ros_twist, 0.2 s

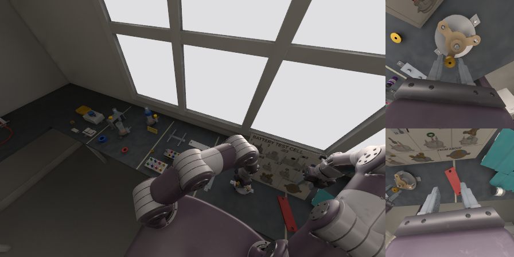R 461 -374 225, -1 0 -100, 10 -100 0, 50. L 398 -96 79, -1 0 -100, -77 -63 0, 32. Base. Camera 15 30 913, 60 28 -75, 42 -91 0

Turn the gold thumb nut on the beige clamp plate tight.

right_twist: {linear: {x: 0.000, y: 0.000, z: 0.000}, angular: {x: 0.00, y: 0.00, z: 0.00}}
right_gripper: {position: 0.050}
left_twist: {linear: {x: -0.003, y: 0.002, z: -0.001}, angular: {x: 0.01, y: 0.01, z: -0.02}}
left_gripper: {position: 0.016}
cmd_vel: {linear: {x: 0.000, y: 0.000}, angular: {z: 0.00}}
